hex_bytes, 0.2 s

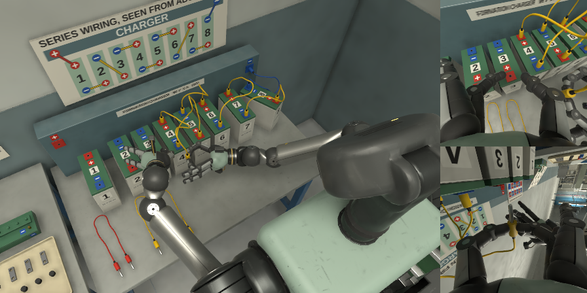R -96 958 616, -100 1 -4, 4 1 -100, 9, tips 0 -16 128, 23 82 144, 0 11 130, -23 82 144. L -199 924 618, -16 58 80, 99 7 15, 25, tips 0 22 145, 23 -100 131, 0 -21 146, -23 -101 131. Base. Camera 1918, 2 82 57, 100 -2 0

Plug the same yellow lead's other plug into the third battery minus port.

800800800800800800FFF80080080080080080080080080080080080071797364A7AE7C680BCB18008008008008008008008008008007F77F2800800800
